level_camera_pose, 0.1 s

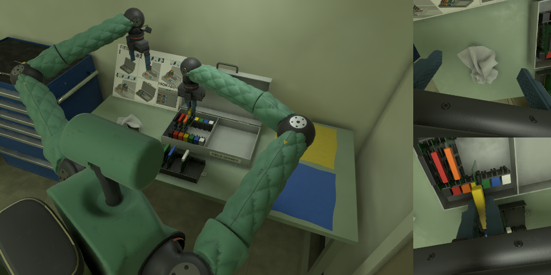R -43 786 1030, 1 100 -1, 94 -1 -33, 11. L -298 675 1245, 0 100 0, 73 0 -69, 110. Base. Camera 1835, 2 68 73, 100 -3 0
R489697508501600499594499467011 L426669561500600500573500431110 B500500500

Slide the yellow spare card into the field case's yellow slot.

R489698516501600500594499467000
